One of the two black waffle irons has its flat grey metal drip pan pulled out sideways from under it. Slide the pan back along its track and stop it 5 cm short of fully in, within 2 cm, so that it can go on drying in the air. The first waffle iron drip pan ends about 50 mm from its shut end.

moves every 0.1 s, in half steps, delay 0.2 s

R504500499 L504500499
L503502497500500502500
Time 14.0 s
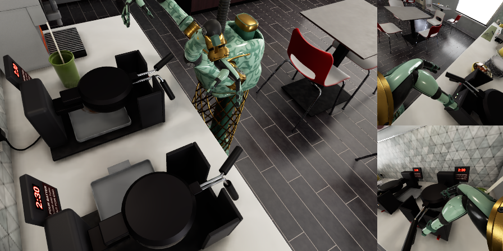C554 R457638474541561432413503450081t513490603i518589604m503590605e473651552 L529637374471558424406466509080t513510603i518411604m503411605e510650438

L500504490498502507500
L492504475494504518500
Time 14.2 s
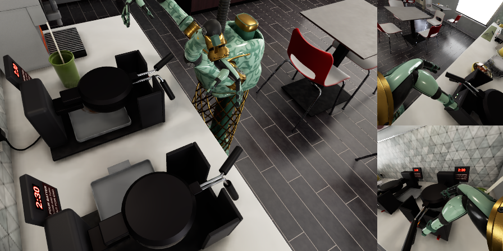C554 R457638474541561432413503450081t513490603i518589604m503590605e473651552 L529637374471558424407465509080t513510603i518411604m503411605e510650438

L482506461491504531500e507490496
L473508449488506544500e508488500
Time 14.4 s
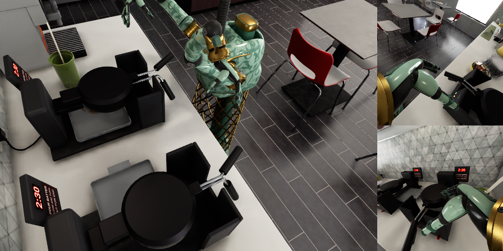C554 R457638474541561432413503450081t513490603i518589604m503590605e473651552 L527637370464553423410457512080t513510603i518411604m503411605e510650437

L461508442486506557500e510488498
L449508438487504573500e514486497
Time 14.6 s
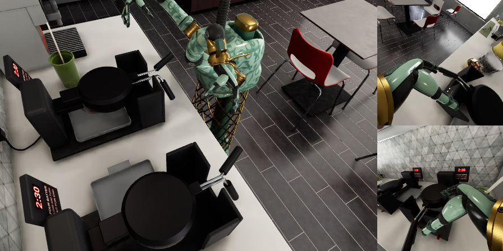C554 R457638474541561432413503450081t513490603i518589604m503590605e473650552 L524638365457545422417447515080t513510603i518411604m503410605e511648437

L441506438492500591500e516482496
L434502442498496606500e518480498
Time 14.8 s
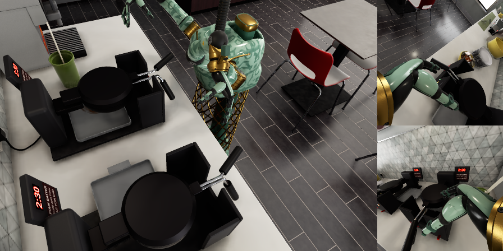C554 R457638474541561432413504450081t513490603i518589604m503590605e473651552 L518638359446528421434427519080t513510603i518411604m503410605e513646437

L432498449507492618500e520480497
L433496461518490629500e520480499
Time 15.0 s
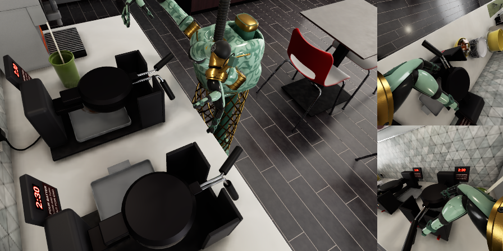C554 R457638474541561432413504450081t513490603i518589604m503590605e473651552 L508637350441499420477404519080t513510603i518411604m503410605e515644436

L435496471532486636500e521480501
L439496480547484639500e523480500
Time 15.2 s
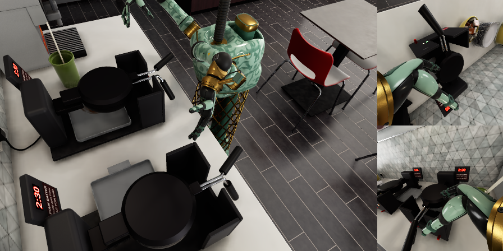C554 R457638473541561432413504450081t513490603i518589604m503590605e473651552 L503636347447482417513402513080t513510603i518411604m503410605e518641436

L444500491561486637500e523480500
L449508501571488635500e523482502
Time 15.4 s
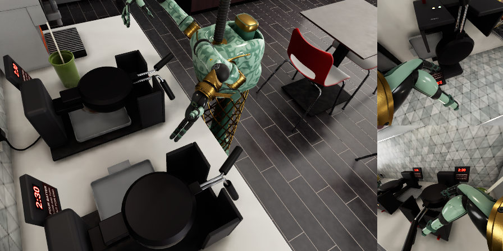C554 R457638473541561432413503450081t513490603i518589604m503590605e474651552 L496636344464473411561420500080t513510603i518411604m503410605e520639437

L451516510577490627500e523482502
L451522518583492615500e521484503
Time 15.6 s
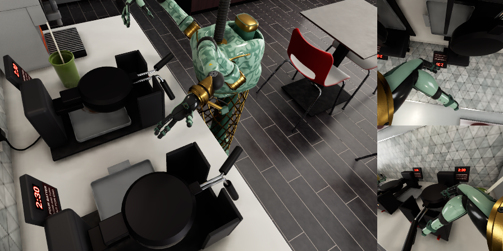C554 R457638473541561432413504450081t513490603i518589604m503590605e473651552 L491637343481483403592462488080t513510603i518411604m503410605e523637437

L451524527581496601500e519486503
L453526534578498588500e517488504
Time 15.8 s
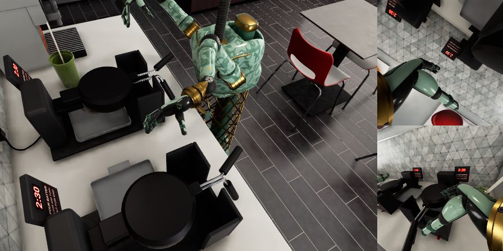C554 R457638474541561432413503450081t513490603i518589604m503590605e474651552 L484641346486513402597521489080t513510603i518411604m503410605e526635438

L458524537570500573500e515490502
L464522538560500559500
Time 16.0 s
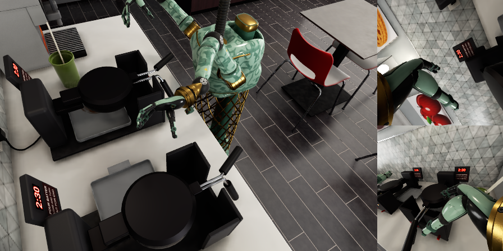C554 R457638474541561432413503450081t513490603i518589604m503590605e473651552 L479644349481530407589546497080t513510603i518411604m503410605e528633439

L473518532548502544500
L482512525534502529500
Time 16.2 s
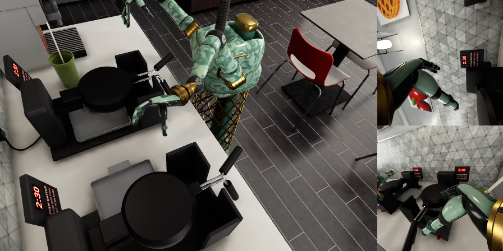C554 R457638474541561432413504450081t513490603i518589604m503590605e473650552 L474647354471549418573567513080t513510603i518411604m503410605e529632440

L491506515520502516500
L497502505
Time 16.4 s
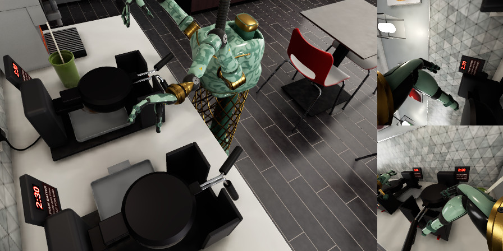C554 R457638474541561432413504450081t513490603i518589604m503590605e473651552 L472649357466555424567571521080t513510603i518411604m503410605e530632440

L502500500500500502500
L504502499500500500500
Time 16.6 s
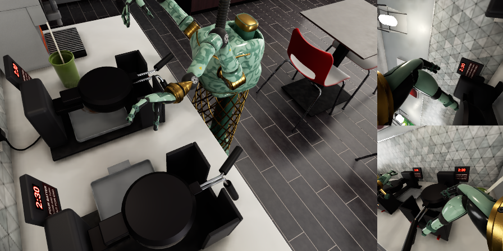C554 R457638474541561432413503450081t513490603i518589604m503590605e473651552 L471649357464555425566572522080t513510603i518411604m503410605e531631440

hold
L502502501t500496501i500504501m500504500
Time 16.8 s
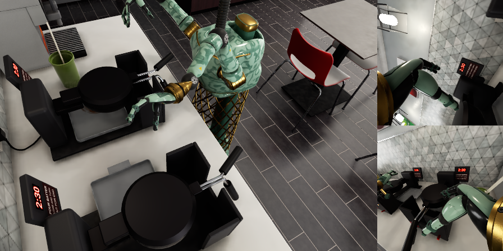C554 R457638474541561432413504450081t513490603i518589604m503590605e473651552 L471649357464555425566572522080t513510603i518411604m503410605e531631440

L492518500506502499500m500505500
L479538499515506494500t500496501i500506501m500505500
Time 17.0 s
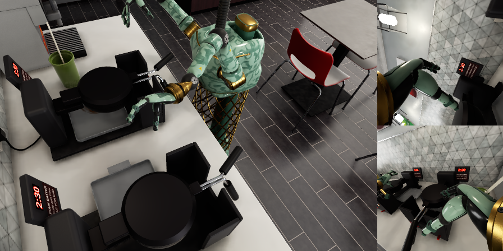C554 R457638474541561432413503450081t513490603i518589604m503590605e473650552 L471649357464556425566572522080t513508604i518414605m503413605e531631440

L468560498523510494500t500494500i500506500m500505500
L460576498528514497500t500494500m500505500
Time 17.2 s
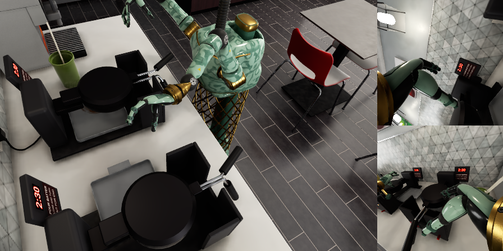C554 R457638474541561432413503450081t513490603i518589604m503590605e473651552 L467655357464562430568568525077t513506604i518417606m503416605e531632437

L457582501529516499500i500504500m500505500
L457580502527518501500t500495500i500505500m500505500
